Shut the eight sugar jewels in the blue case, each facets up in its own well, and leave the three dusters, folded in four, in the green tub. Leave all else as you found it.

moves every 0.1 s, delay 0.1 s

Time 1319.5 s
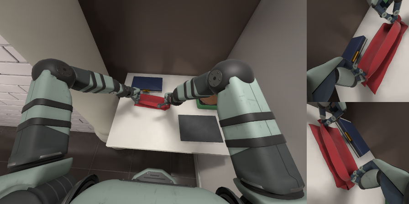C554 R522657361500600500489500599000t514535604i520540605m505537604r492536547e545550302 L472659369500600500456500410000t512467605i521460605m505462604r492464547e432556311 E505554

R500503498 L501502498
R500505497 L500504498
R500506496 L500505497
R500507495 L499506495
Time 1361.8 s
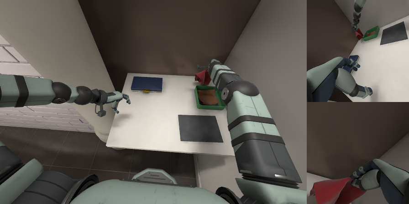C554 R592629411510591540551461577000t508530605i519537604m506543606r492536547e564571306 L460626332519598495435509424060t513497604i520424606m505425605r492466556e398533278 E505554

R498513497
R500512495500501500500
R501510492499501501500
R502508490498501502500
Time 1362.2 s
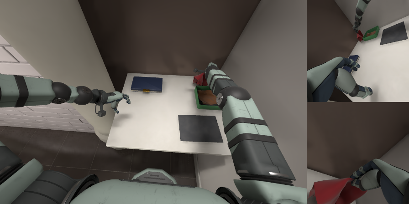C554 R592635411510591540551460576000t508530605i519537604m506543606r492536547e563577306 L460626332519598495435509424060t513497604i520424606m505425605r492466556e398533278 E505554

R505504488497501502500
R506504486496501502500
R506503486496501503500
R506504486496501503500
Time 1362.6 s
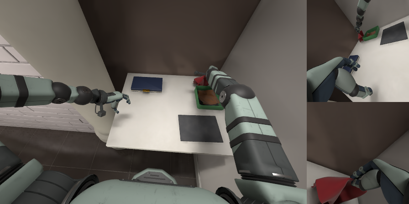C554 R593638407508593536553465577000t508530605i519537604m506543606r492536547e564573305 L460626332519598495435509424060t513497604i520424606m505425605r492466556e398533278 E505554

R506503487496501502500
R505504488496501502500
R505503488496501502500
R505504487495501502500
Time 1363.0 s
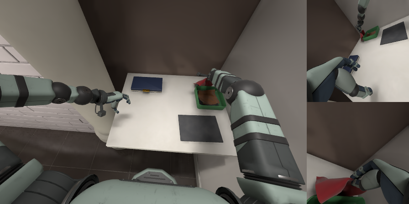C554 R595640402505595530555472578000t508530605i519538604m506543606r492536547e567569305 L460626332519598495435509424060t513497604i520424606m505425605r492466556e398533278 E505554

R505503488495500502500
R504504489496500502500
R504504489496500502500
R503502491497500501500m497482489
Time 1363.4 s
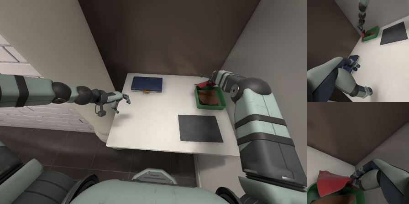C554 R597643397503597524557479580000t508530605i519538604m506543606r492536547e569566304 L460626332519598495435509424060t513497604i520424606m505425605r492466556e398533278 E505554

R503501493498500501500
R502501495
R501500497499500500500
hold
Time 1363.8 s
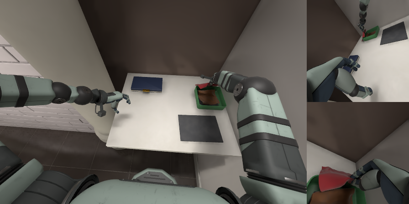C554 R598644394501598520557483580000t508530605i519538604m506543606r492536547e570565304 L460626332519598495435509424060t513497604i520424606m505425605r492466556e398533278 E505554

hold
hold
R500500497500500501500
R501502495499500502500
R501503493499500503500
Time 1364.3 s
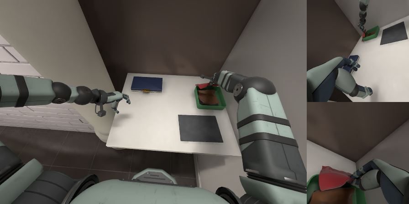C554 R598644394501598520557483581000t508530605i519538604m506543606r492536547e570565304 L460626332519598495435509424060t513497604i520424606m505425605r492466556e398533278 E505554

R501504492498499504500
R502506490497499505500
R503507489497499506500
R503506489497499506500
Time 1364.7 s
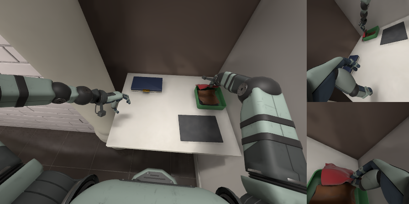C554 R599647391495599516557489581000t508530605i519538604m506543606r492536547e573564303 L460626332519598495435509424060t513497604i520424606m505425605r492466556e398533278 E505554

R502505488497499505500
R501504488497499504500
R501503488497499504500 L500499499
R500503488497498504500
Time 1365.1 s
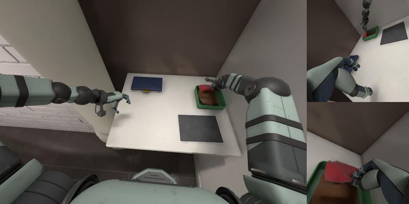C554 R599649386487599512556498583000t508530605i519538604m506543606r492536547e577563302 L460626332519598495435509424060t513497604i520424606m505425605r492466556e398533278 E505554

R500503487497498504500
R500502487498498503500
R501501488498498503500
R501501490498499503500
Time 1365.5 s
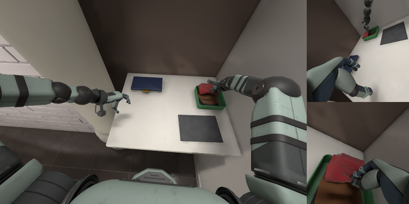C554 R599651381482598507554504584000t508530605i519538604m506543606r492536547e580561300 L460626332519598495435509424060t513497604i520424606m505425605r492466556e398533279 E505554

R500501491498499502500
R500501493498499502500
R501500495
hold
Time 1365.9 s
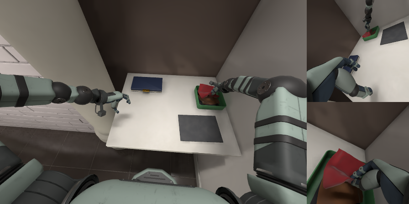C554 R599652378478597504552509585000t508530605i519538604m506543606r492536547e582560299 L460626332519598495435509424060t513497604i520424606m505425605r492466556e398533279 E505554

R500499498
hold
hold
R499500497500500499500
R499501496501499498500
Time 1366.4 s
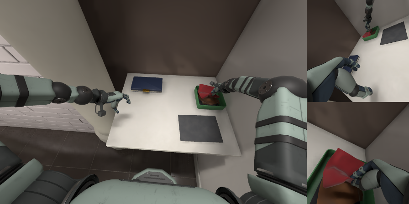C554 R599652377478597503552509585000t508530605i519538604m506543606r492536547e582560299 L460626332519598495435509424060t513497604i520424606m505425605r492466556e398533279 E505554

R500501495502499497500
R500502494503499496500
R499503492504498494500
R499504491504497493500
